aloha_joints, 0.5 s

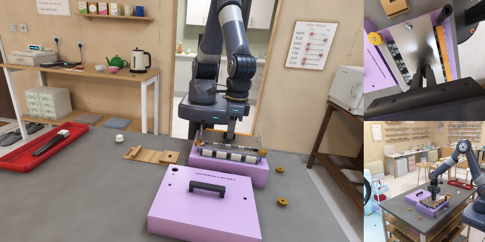R joints -20 35 98 0 47 110, 448 140 986, 0 0 -100, -100 -1 0, 11. Torso joints 591. Base. Camera 1094 84 1290, -91 -16 -39, -20 98 6
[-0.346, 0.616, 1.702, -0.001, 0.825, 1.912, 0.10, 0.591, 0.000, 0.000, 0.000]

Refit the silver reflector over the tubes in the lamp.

[-0.347, 0.636, 1.705, -0.004, 0.802, 1.915, 0.00, 0.591, 0.000, 0.000, 0.000]
